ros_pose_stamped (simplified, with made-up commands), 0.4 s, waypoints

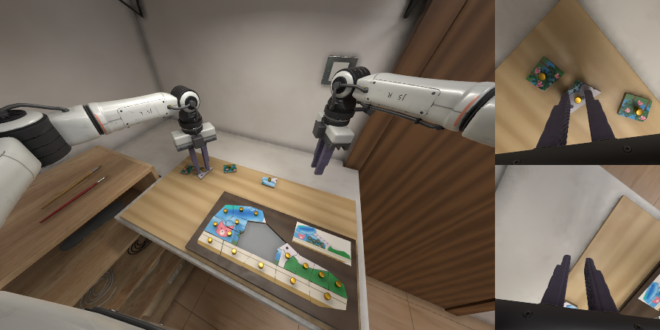R 594 -106 95, 0 0 -100, -97 -25 0, 24. L 554 296 38, 0 0 -100, 71 -70 0, 24. Base. Camera 151 20 463, 72 18 -67, 24 -97 0
right_pose: {position: {x: 0.5944, y: -0.1055, z: 0.0947}, orientation: {x: -0.790, y: 0.614, z: 0.000, w: 0.000}}
right_gripper: {position: 0.0237}
left_pose: {position: {x: 0.5535, y: 0.2962, z: 0.0377}, orientation: {x: 0.922, y: 0.388, z: 0.002, w: 0.001}}
left_gripper: {position: 0.0245}
base: {forward: 0.0000, left: 0.0000, turn_left: 0.000}

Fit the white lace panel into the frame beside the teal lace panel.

right_pose: {position: {x: 0.5944, y: -0.1056, z: 0.0948}, orientation: {x: -0.790, y: 0.614, z: 0.000, w: 0.000}}
left_pose: {position: {x: 0.5534, y: 0.2957, z: 0.0357}, orientation: {x: 0.922, y: 0.387, z: 0.002, w: 0.001}}
left_gripper: {position: 0.0005}
